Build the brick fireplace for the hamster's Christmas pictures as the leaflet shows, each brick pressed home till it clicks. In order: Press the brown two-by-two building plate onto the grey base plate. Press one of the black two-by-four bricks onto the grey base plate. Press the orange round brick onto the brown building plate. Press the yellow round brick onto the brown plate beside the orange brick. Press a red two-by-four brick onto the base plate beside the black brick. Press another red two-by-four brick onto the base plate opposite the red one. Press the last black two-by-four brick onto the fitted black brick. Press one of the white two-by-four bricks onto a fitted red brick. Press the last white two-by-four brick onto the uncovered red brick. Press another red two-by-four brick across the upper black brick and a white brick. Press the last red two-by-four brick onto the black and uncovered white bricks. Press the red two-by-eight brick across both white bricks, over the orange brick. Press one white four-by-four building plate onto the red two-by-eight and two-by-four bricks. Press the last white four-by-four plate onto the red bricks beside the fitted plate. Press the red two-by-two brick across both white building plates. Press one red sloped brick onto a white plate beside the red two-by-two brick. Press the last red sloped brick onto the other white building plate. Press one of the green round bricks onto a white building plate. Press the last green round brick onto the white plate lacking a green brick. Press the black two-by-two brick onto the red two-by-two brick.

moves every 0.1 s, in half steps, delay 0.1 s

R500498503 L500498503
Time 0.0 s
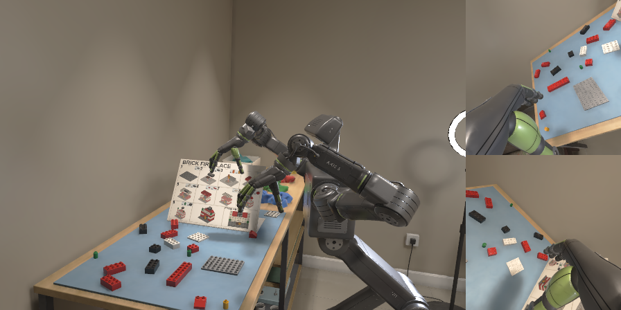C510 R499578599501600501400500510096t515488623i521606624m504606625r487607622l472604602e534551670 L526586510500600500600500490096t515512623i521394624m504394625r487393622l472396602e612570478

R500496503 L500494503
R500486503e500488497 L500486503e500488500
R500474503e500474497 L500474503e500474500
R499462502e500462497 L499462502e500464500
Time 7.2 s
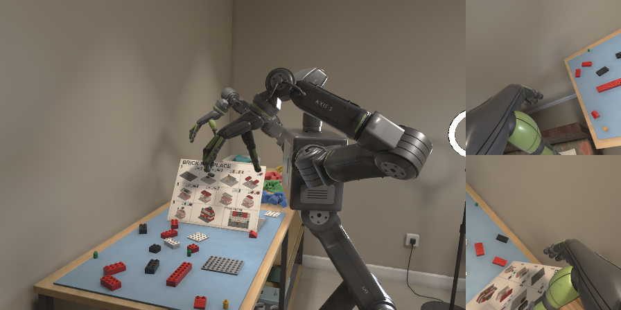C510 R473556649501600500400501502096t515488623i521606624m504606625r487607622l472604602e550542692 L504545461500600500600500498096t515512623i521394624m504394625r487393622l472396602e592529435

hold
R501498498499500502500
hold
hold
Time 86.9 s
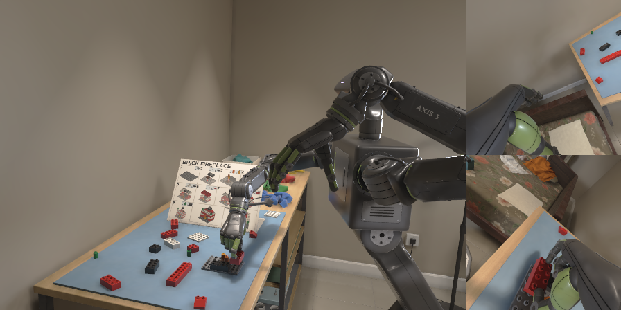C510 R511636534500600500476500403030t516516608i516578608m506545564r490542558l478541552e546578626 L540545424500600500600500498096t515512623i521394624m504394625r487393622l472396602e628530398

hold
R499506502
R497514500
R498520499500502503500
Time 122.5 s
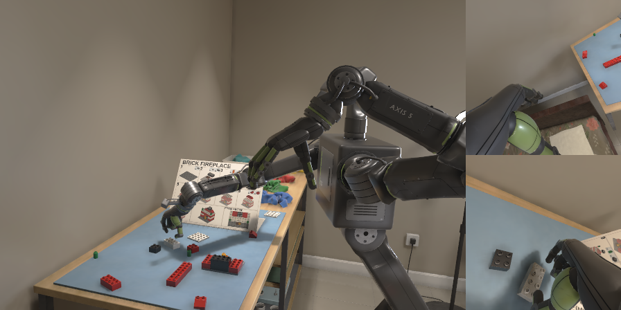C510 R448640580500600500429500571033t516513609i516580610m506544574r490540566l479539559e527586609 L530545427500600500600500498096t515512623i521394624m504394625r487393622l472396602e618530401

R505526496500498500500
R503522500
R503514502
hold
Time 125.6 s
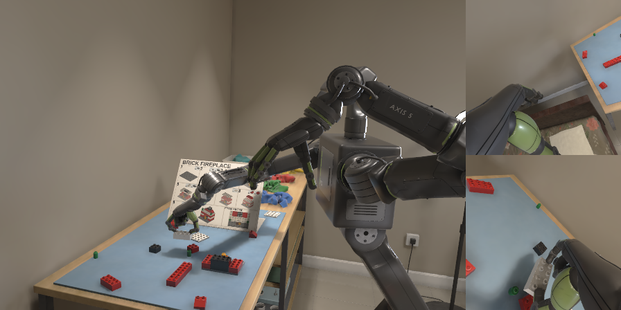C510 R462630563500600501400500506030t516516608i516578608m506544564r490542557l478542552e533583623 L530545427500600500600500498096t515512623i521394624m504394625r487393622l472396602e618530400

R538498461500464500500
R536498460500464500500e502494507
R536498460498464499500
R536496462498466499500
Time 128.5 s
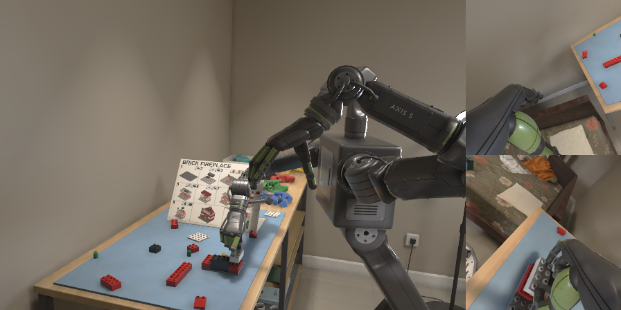C510 R510635534500600501476501403030t516516608i516578608m506544564r490542557l478542552e537580630 L530545427500600500600500498096t515512623i521394624m504394625r487393622l472396602e618530400

R498518503
R499512502
R500506503
R500504503
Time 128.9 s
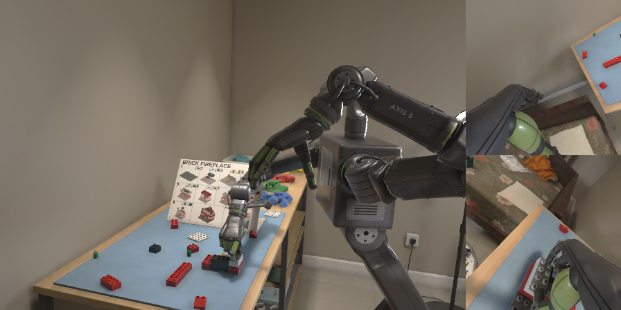C510 R510638534500600501476501403030t516516608i516578608m506544564r490542557l478542552e538582629 L530545427500600500600500498096t515512623i521394624m504394625r487393622l472396602e618530400

hold
hold
R502512504
R502520507
R504526508e502502501
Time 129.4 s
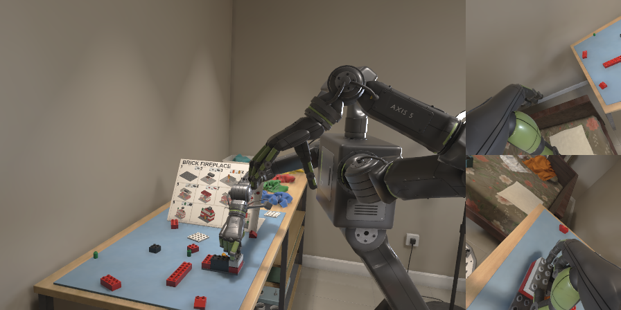C510 R510639535500600500476500403030t516516607i516578607m506544564r490542557l478542552e538582629 L530545427500600500600500498096t515512623i521394624m504394625r487393622l472396602e618530400

R506532509504500498500e503506500
R504534511e504510498
R506538512505500496500
R506538512511500496500
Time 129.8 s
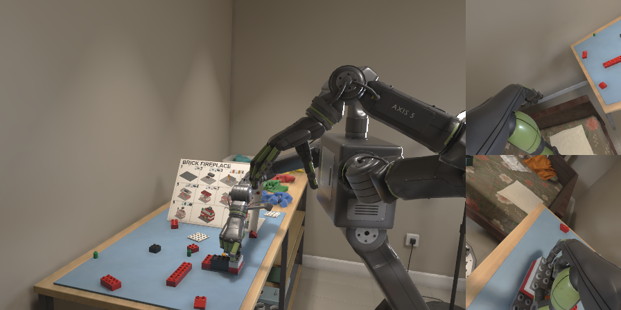C510 R510639535499600501475500403030t515517607i516579606m506544564r490542557l478542552e538582630 L531545427500600500600500498096t515512623i521394624m504394625r487393622l472396602e618530400

R504538511516500492500
R506538512513500493500
hold
hold
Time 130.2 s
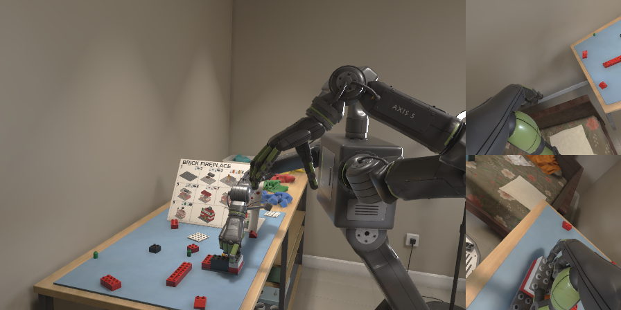C510 R510640535501600506475506403031t516516607i516579604m506544564r490542557l478542552e536582627 L531545426500600500600500498096t515512623i521394624m504394625r487393622l472396602e618530400

hold
R506524509
R504512505i500497503r500501500
R502500504t500501500i500499501r500501500
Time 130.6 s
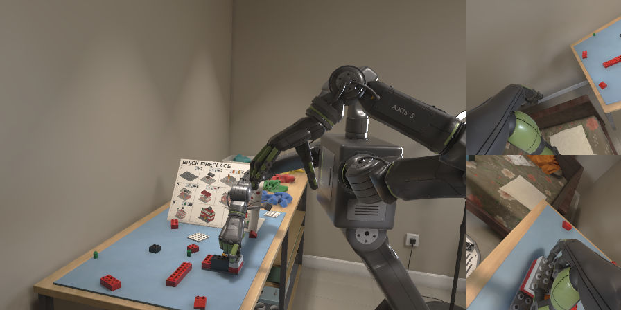C510 R510640535501600507475507403031t516516607i516578604m506544564r490542557l478542552e536582627 L530545427500600500600500498096t515512623i521394624m504394625r487393622l472396602e618530400

R502490501t500499500i500501502r500499500
R502486501t499497501i499503505r500499500
R500484500t499495503
R502484501t499496504i499502504m500499504r500499502l500500502
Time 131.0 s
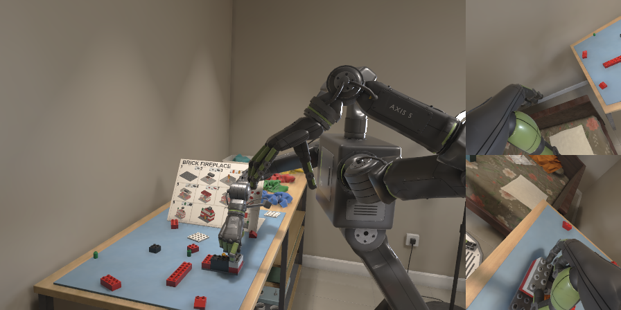C510 R510638535502600508476509403033t515514608i516581609m506544564r490541557l478542552e535581627 L530545427500600500600500498096t515512623i521394624m504394625r487393622l472396602e618530400

R502484501t500498503m500499507r500499506l501498505
R502488501i500500502m500499507l500499504
Rm500500505
Rm500500503r500500502l500500502
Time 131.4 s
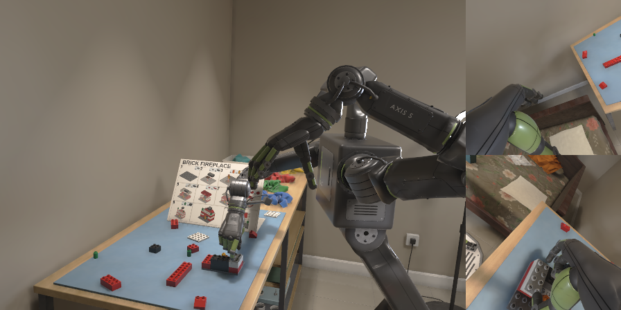C510 R510635535502600509476509403036t515511612i515582612m506543571r490540563l478540556e534579627 L530545427500600500600500498096t515512623i521394624m504394625r487393622l472396602e618530400

Rm500500502r500500502
R500496503t500502498i500499499r500500503l501499503
R500478503500502500500t500504499i500497499r500500501l501499501
R501456506500504500500t500502498i500499498r500500501l500499501
R501430508499512502500t500502500i500498500
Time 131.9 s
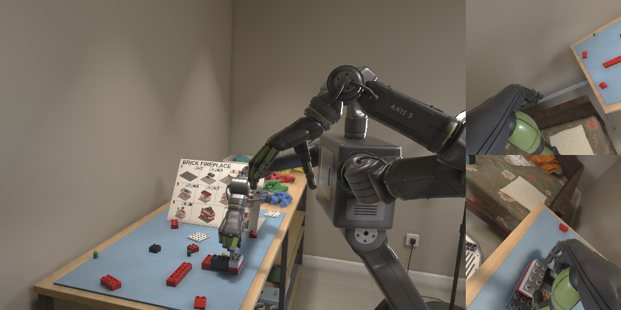C510 R510632535502600509475509404033t515514611i515580611m506543574r490540566l479539559e534579627 L530545427500600500600500498096t515512623i521394624m504394625r487393622l472396602e618530400

R500410513499522502500t500503500i500496500m500500497r500500497l500500498
R499400517499526502500t500499499i500500499m500500501r500500501l500500501
R499396517497526500500i500502499r500500501e496446515
R501394516497526500500e494440511
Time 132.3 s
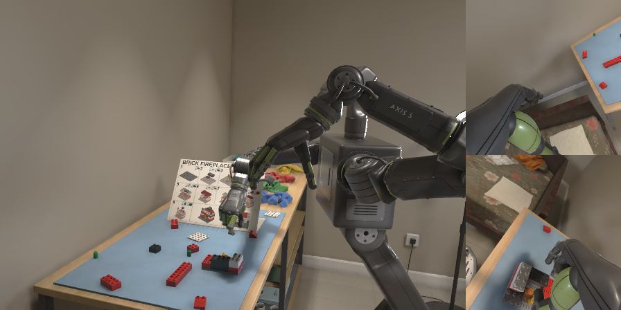C510 R510613537503600507460508409030t515515610i515578610m506543573r490540565l478539559e534571630 L530545427500600500600500498096t515512623i521394624m504394625r487393622l472396602e618530400

R501394518500526500500
R501394518500526500500
R501396521497526500500
R500400533497526500500
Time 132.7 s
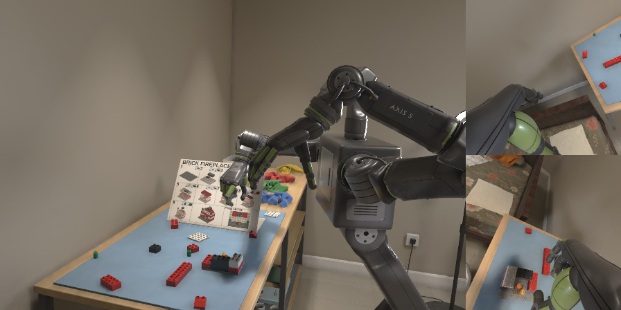C510 R510590541504600505442506419033t515514609i515580610m506543575r490540566l478539560e533558632 L530545427500600500600500498096t515512623i521394624m504394625r487393622l472396602e618530400

R499404544499526502500
R497414560499528502500
R497428576500528500500
R496450590500526500500
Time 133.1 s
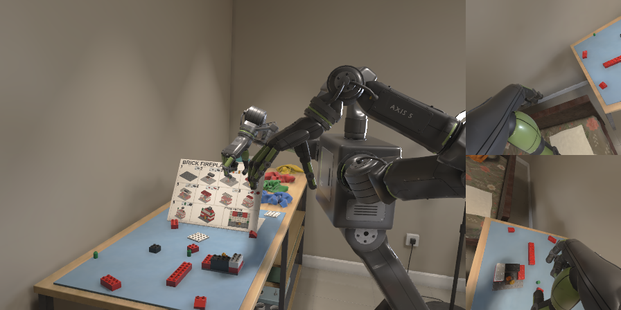C510 R509570552503600503427505432033t515514609i515580610m506543575r490540566l478539560e537548637 L530545427500600500600500498096t515512623i521394624m504394625r487393622l472396602e618530400

R495472599499526502500e572492557
R495492605499526502500
R495510605499526502500
R495532599500526500500
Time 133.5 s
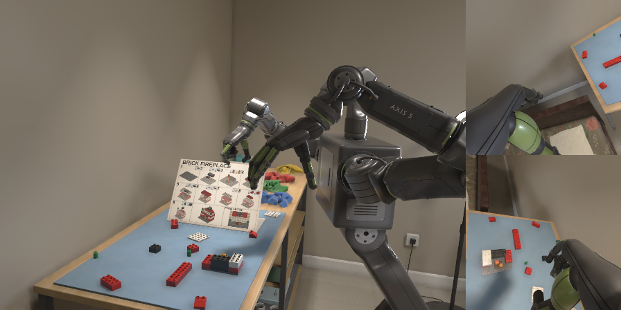C510 R508566573503600502415503448033t515514609i515580610m506543575r490540566l478539560e552546649 L530545427500600500600500498096t515512623i521394624m504394625r487393622l472396602e618530400

R495550589502526501500
R497570573502526501500
R497584560499526502500
R498592546499526502500
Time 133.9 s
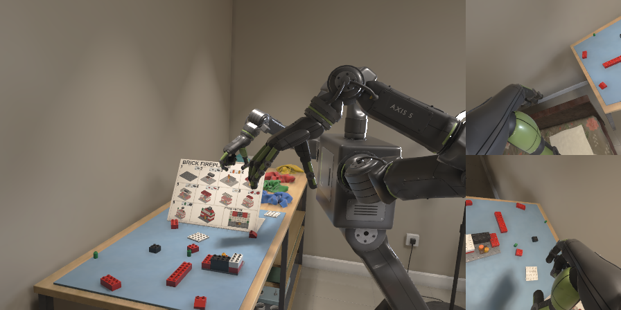C510 R506578591503600501406503466033t515514609i515580610m506543575r490540566l478539560e570551657 L530545427500600500600500498096t515512623i521394624m504394625r487393622l472396602e618530400

R498598536500526503500
R498598526500526503500
R499594522500524503500
R499576517500520503500
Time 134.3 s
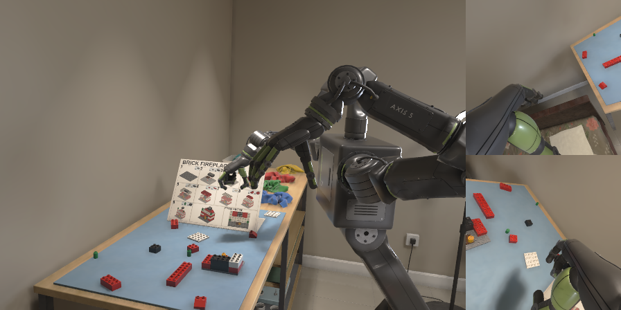C510 R506600598501600500401501485033t515514609i515580610m506543575r490540566l478539560e580555660 L530545427500600500600500498096t515512623i521394624m504394625r487393622l472396602e618530400

R499554512500514503500
R501528506502508501500
hold
R500498500
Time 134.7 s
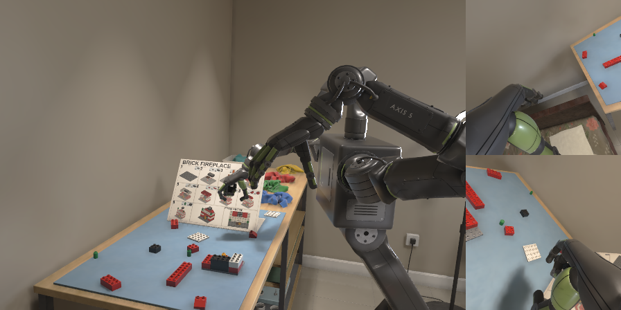C510 R506610600500600500400500494033t515514609i515580610m506543575r490540566l478539560e582557660 L530545427500600500600500498096t515512623i521394624m504394625r487393622l472396602e618530400

hold
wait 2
R498500499
R497500498
hold
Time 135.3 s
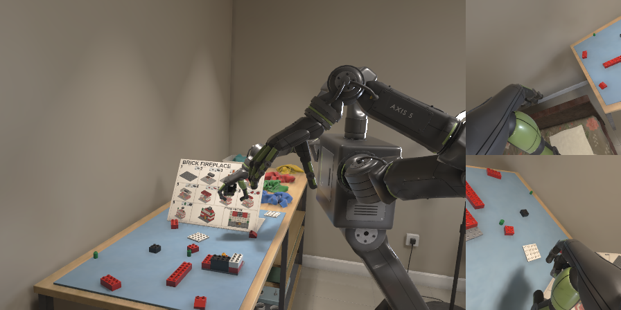C510 R506610600500600500400500494033t515514609i515580610m506543575r490540566l478539560e581557660 L530545427500600500600500498096t515512623i521394624m504394625r487393622l472396602e618530400

hold
hold
B499496500
B496486500
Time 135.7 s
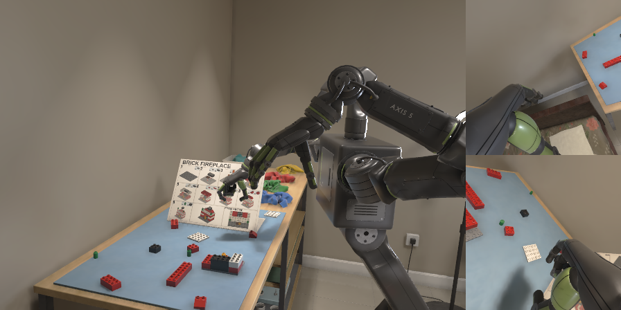C510 R506610600500600500400500494033t515514609i515580610m506543575r490540566l478539560e581557659 L530545427500600500600500498096t515512623i521394624m504394625r487393622l472396602e618530400

B493472500
B490459500
B488451500
B486448500
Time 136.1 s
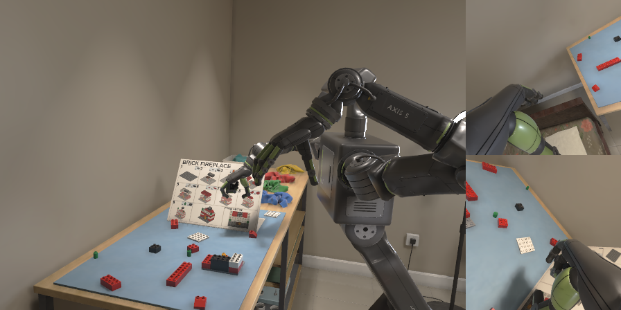C510 R509610613500600501400500494033t515514609i515580610m506543575r490540566l478539560e584557670 L533545440500600500600500498096t515512623i521394624m504394625r487393622l472396602e620530411

R502498501 B487451500
R499496492500500500500 B489458500
B492469500
B496483500
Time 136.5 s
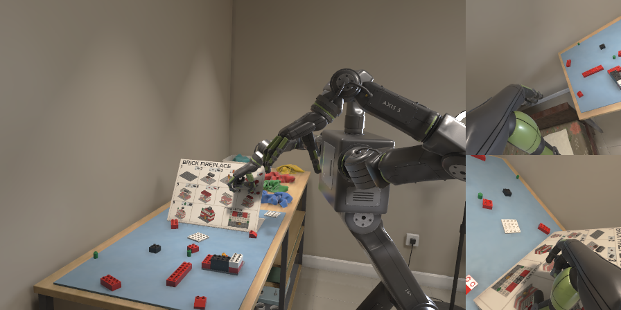C510 R515610633500600500400500494033t515514609i515580610m506543575r490540566l478539560e590557691 L540544460500600499600500498096t515512623i521394624m504394625r487393622l472396602e627530432

hold
hold
hold
hold
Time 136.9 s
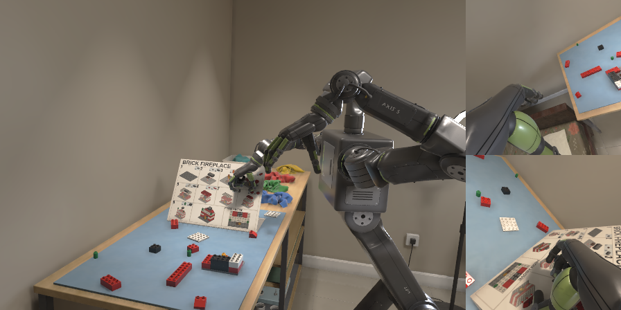C510 R515610635500600500400500494033t515514609i515580610m506543575r490540566l478539560e590557695 L540545462500600500600500498096t515512623i521394624m504394625r487393622l472396602e628530436

hold
hold
hold
hold
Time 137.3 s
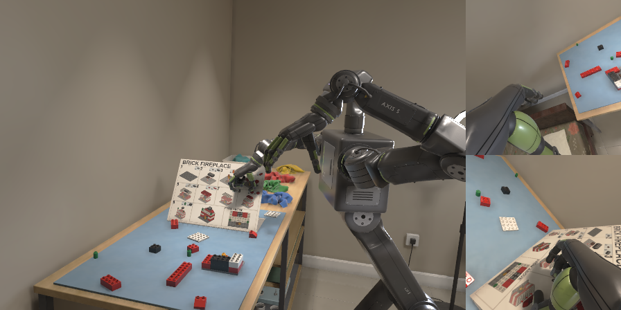C510 R516610636500600500400500494033t515514609i515580610m506543575r490540566l478539560e591557695 L540545463500600500600500498096t515512623i521394624m504394625r487393622l472396602e628530436

hold
R498480499500498500500
R500458500500492500500
R502438501500482500500
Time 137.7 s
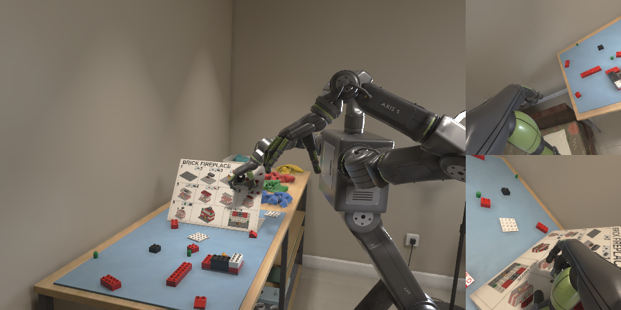C510 R515607636500600500400500493033t515514609i515580610m506543575r490540566l478539560e591557695 L540545463500600500600500498096t515512623i521394624m504394625r487393622l472396602e628530436

R502426504500470500500
R503420512500464500500
R503418522498464499500
R506424535500464497500
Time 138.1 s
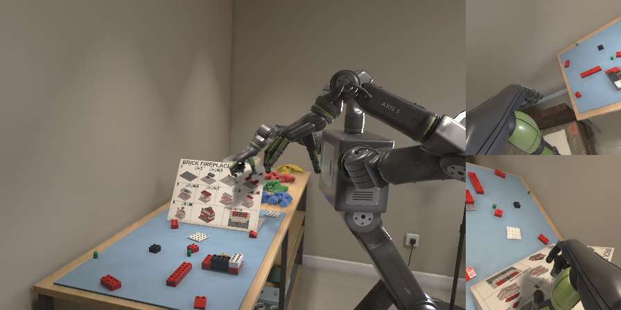C510 R516591638500600500404500471033t515514609i515580610m506543575r490540566l478539560e595553696 L540545463500600500600500498096t515512623i521394624m504394625r487393622l472396602e628530436

R509432547500462497500
R512446560500460500500
R515458569499460502500
R517472576500462500500
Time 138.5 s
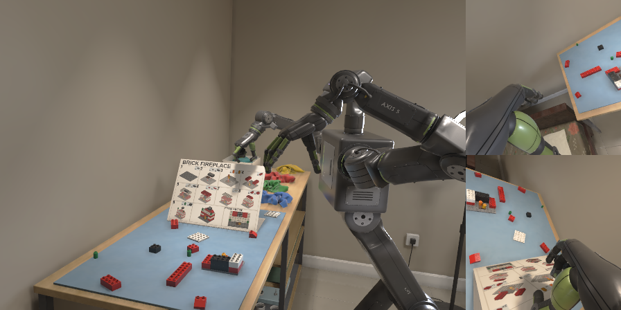C510 R518579647500600501414501449033t515514609i515580610m506543575r490540566l478539560e600551696 L540545463500600500600500498096t515512623i521394624m504394625r487393622l472396602e628530436

R516484581500462500500
R515494582498462499500
R515502582501462498500
R515510582501462498500
